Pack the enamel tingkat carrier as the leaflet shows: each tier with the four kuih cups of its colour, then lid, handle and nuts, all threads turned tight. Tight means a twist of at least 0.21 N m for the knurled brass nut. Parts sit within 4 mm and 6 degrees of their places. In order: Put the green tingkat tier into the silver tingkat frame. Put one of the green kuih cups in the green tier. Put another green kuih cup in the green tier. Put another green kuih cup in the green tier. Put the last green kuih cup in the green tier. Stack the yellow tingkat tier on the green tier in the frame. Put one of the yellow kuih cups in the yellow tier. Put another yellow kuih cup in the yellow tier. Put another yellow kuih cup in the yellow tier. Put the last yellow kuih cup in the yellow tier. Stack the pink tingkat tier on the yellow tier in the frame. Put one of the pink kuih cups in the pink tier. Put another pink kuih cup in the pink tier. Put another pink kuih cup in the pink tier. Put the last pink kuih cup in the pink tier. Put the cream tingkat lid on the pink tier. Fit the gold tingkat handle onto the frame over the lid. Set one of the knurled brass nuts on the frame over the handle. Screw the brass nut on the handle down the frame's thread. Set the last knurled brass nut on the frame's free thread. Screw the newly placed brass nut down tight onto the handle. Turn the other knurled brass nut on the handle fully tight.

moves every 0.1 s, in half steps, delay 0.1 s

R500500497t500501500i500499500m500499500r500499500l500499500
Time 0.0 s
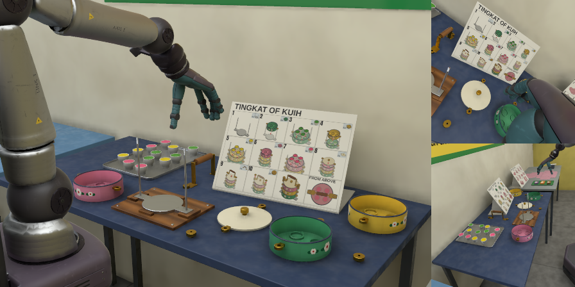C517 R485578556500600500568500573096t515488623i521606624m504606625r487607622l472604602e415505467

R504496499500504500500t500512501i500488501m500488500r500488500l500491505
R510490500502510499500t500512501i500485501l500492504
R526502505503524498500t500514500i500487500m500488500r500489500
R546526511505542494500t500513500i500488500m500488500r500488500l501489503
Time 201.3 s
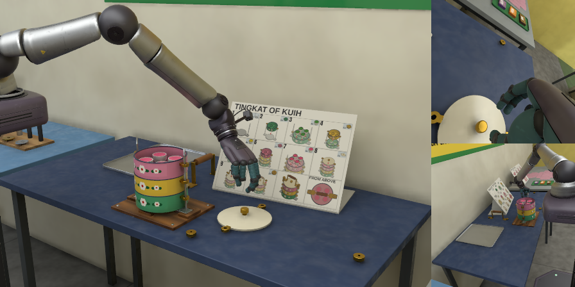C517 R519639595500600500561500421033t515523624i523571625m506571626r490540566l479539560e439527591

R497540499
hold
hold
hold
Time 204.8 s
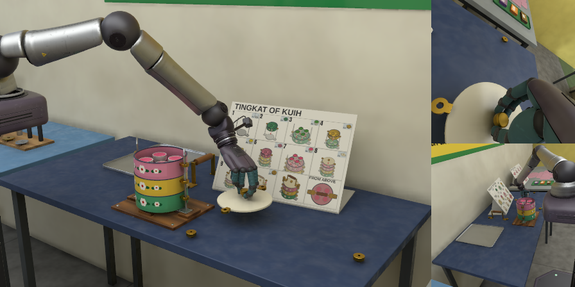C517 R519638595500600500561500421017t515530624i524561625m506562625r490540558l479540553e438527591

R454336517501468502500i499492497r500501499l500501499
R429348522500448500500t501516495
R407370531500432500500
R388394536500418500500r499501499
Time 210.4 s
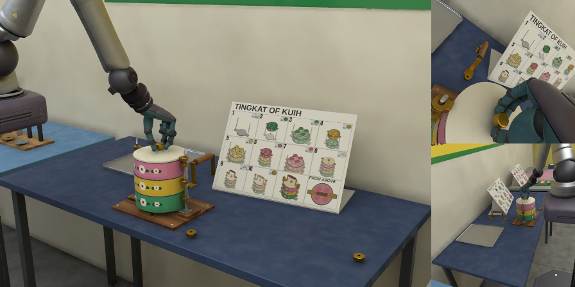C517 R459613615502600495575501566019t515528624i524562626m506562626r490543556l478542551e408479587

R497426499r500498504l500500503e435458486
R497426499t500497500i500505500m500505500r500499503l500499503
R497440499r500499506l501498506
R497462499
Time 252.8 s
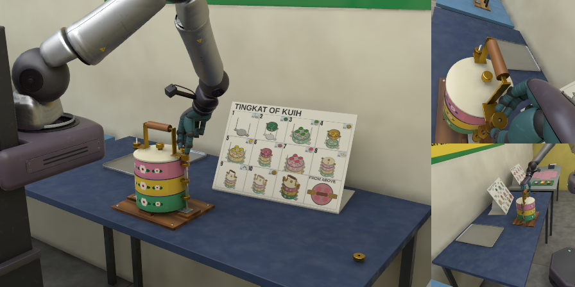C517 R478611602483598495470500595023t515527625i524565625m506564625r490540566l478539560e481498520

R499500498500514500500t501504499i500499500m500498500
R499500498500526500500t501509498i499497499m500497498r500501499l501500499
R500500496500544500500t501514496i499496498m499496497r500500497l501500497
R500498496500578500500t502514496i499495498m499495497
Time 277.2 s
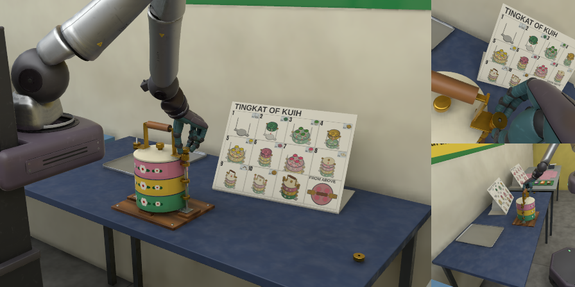C517 R478611602488598514578501562021t513528625i523564625m506563625r490540560l479540554e477492520

R493498497499638498500
R493498500497620499500
R493498500496588498500r499501498l500501499e507526580
R496498500497552499500
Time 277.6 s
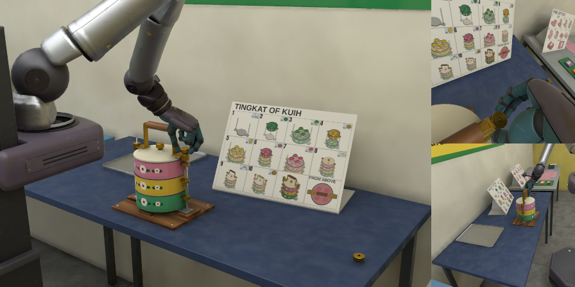C517 R478611601500598518600501493021t514528625i523564625m506563625r491541557l479540552e478495537

hold
hold
hold
hold
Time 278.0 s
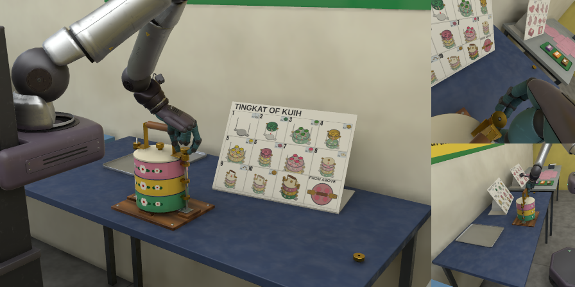C517 R477611601503599517597501477021t515529625i524565625m506564625r490542556l478541551e479498543

R501498502500496500500t502506498i500497499m500498499
R501498502500492500500t500499500i500499500m500499500
R501498502502478499500t500498500i500502500m500502500
R500498500502458499500t500497500i500505500m500505500
R502500499502422499500m500504500
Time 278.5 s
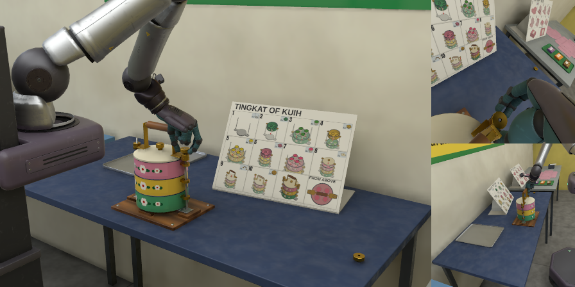C517 R478611602502599517598501481024t514526625i524566625m506565625r490542556l478541551e479498542

R503500498500390500500i500502500m500502500e494472401
R503498498500366500500t501499500r500499502l500499502
R502498499500354500500i500499500r500498502
R502498499502350499500r500500502
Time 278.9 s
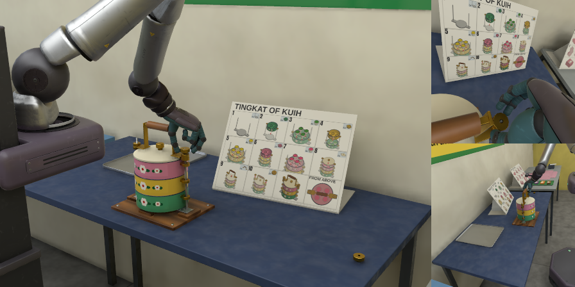C517 R478611602494599516595501532030t515524625i524570625m506568625r490542557l478541552e478493530

R502498499502348499500r500500502l501500502
R501498497502348499500
R501498497500352500500e517522497
R500500496500368500500t499501499
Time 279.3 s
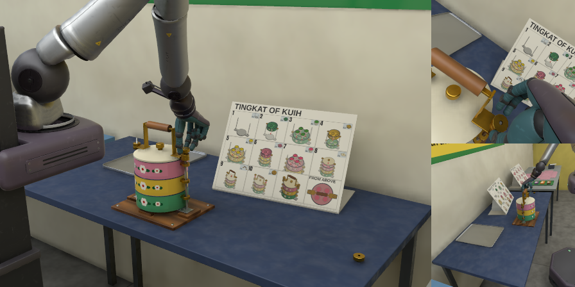C517 R478611603484599506539500592031t516523625i524569625m506568625r490541560l479540554e476491519

R501500497501390502500e527532528
R501500497501428502500t499500500
R501498497r500500502l500500501
R498498497t500501500r500499503l500499502
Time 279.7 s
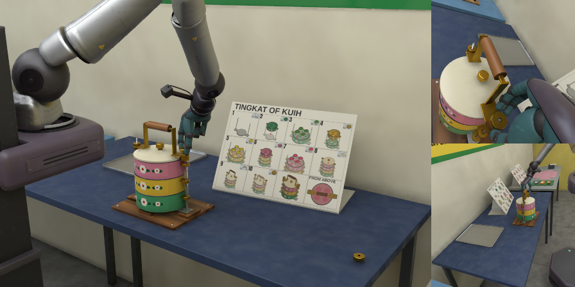C517 R478611602484599496475500597030t515524624i524569625m506568625r490541560l479540555e480496522

Rr500499503l500499503
Rr500500502
Rr500500502
Rt500505500i500495500m501496500r500500503l501500502
R498500501500504500500r500500502
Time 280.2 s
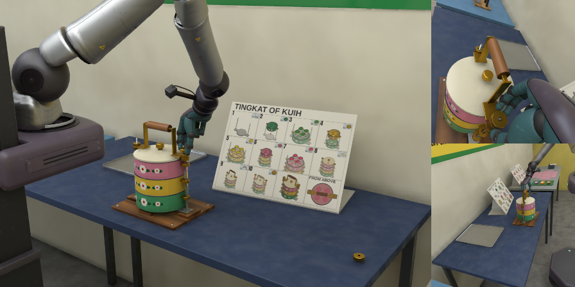C517 R478611602484598495470500595029t515524624i524569625m506568625r490540564l478539558e480496522

R497498499500508500500t500504500i500495500m500496500
R497498499500510500500t500499500i500499500m500495500
R497498499500518500500t501504499i499498499m500499500
R499500498500532500500t501509498i499496499m500498499r500500498l500501498
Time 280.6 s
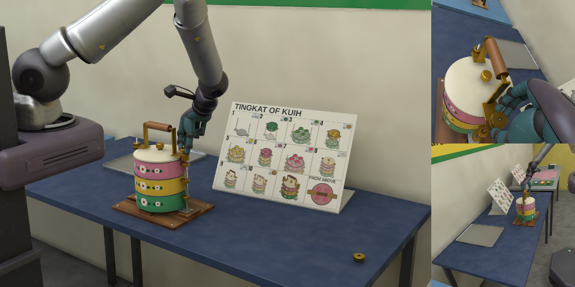C517 R478611602483598495473500596023t514526625i524565626m506564626r490540566l479539559e480496522

R498500497500560500500t502514497i499495499m499497498r500500497l500500497
R498498497500594500500r500500497l501500497
R495498496500622500500i499494499m500496499r500500497l501501498
R495500496500640500500r500500497l501501498
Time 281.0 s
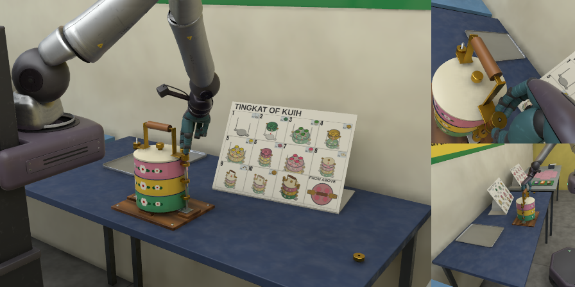C517 R478611602482598500501500600021t514527624i524564626m506563625r490540563l479539557e478493519

R495500496500646500500r500500497l500500498
R494500494499646498500t504513497i500496499r500500497l500500498e513512548
R494500494499646498500e518520583
R492500495499646498500t505513497r500501497l500501498e518528613
